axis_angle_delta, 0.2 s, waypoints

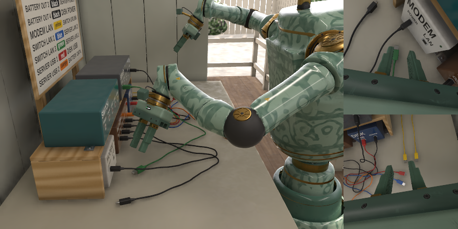R 480 -394 1046, 60 1 -80, 1 -100 -1, 31. L 603 227 898, 42 40 -81, 68 -73 0, 29. Base. Camera 508 1023 1324, 0 -92 -39, -100 1 -2

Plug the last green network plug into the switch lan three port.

right position: 0.0 0.0 0.0; rotation: -0.13 0.97 -0.22 0.2
left position: 0.0 0.8 -1.8; rotation: 0.01 0.04 1.00 2.1; gripper: 3.2
base: 0.0 0.0 0.0
